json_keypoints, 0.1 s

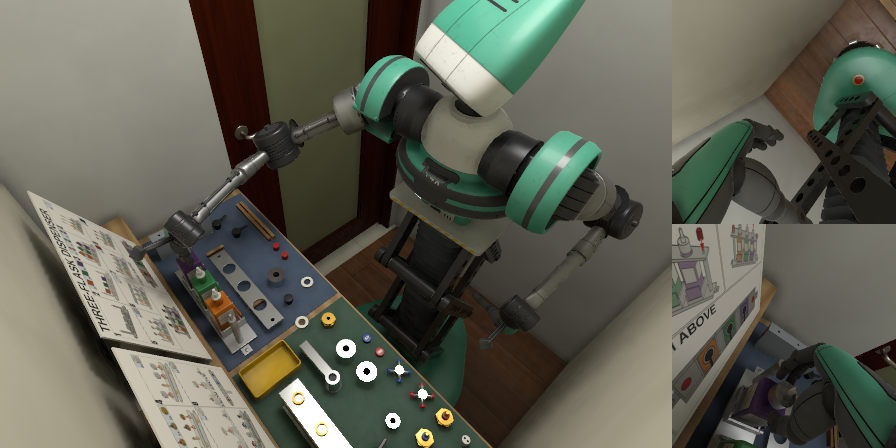R 552 -391 997, -1 -1 -100, -16 -99 1, 39, tips 13 20 124, 24 76 126, 7 73 125, -10 42 57, -22 40 52. L 26 209 834, -37 -74 -56, 25 -66 71, 96, tips 15 12 123, 21 -106 124, 4 -106 125, -13 -107 122, -28 -104 102. Base. Camera 716 332 1846, -45 -47 -76, -72 70 0
{"right": {"points": [552.9, -390.3, 1117.0, 556.9, -361.7, 996.8, 547.5, -420.3, 997.2], "thumb": [13.1, 20.1, 123.8], "index": [24.2, 75.9, 125.5], "middle": [6.7, 73.0, 124.6], "ring": [-10.3, 41.6, 57.5], "little": [-21.8, 40.2, 52.2]}, "left": {"points": [69.9, 298.3, 900.8, 40.5, 171.0, 874.7, 11.6, 247.4, 792.4], "thumb": [15.1, 12.0, 123.1], "index": [21.1, -105.7, 124.2], "middle": [4.0, -106.2, 125.3], "ring": [-12.6, -106.9, 121.5], "little": [-28.2, -104.4, 102.2]}, "base": [0.0, 0.0, 0.000]}

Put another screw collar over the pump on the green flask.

{"right": {"points": [552.8, -391.0, 1133.6, 558.0, -361.0, 1013.4, 545.9, -422.2, 1013.8], "thumb": [13.9, 17.5, 124.2], "index": [24.2, 75.3, 125.5], "middle": [6.7, 75.2, 125.6], "ring": [-10.4, 40.7, 61.4], "little": [-21.0, 39.0, 56.7]}, "left": {"points": [69.7, 298.2, 900.9, 40.3, 170.9, 874.7, 11.4, 247.3, 792.4]}, "base": [-0.1, 0.1, 0.000]}
